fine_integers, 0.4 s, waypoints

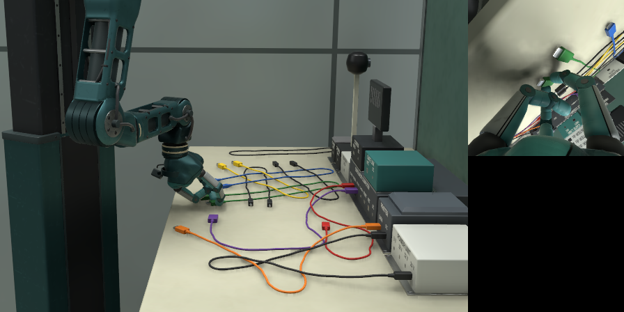R 127 234 8, 35 54 -77, 42 64 64, 24, tips 0 29 106, 14 8 150, -14 8 150. Base. Camera 953 -1044 480, -50 83 -23, 86 52 1
12745,23378,840,7945,26643,9693,2433,0,2917,10637,1440,832,15002,-1351,780,14993,0,0,0

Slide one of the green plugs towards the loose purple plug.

11748,20635,1746,6673,27267,9927,1030,0,2903,10589,-8,-38,14186,76,-78,14164,-12,0,1
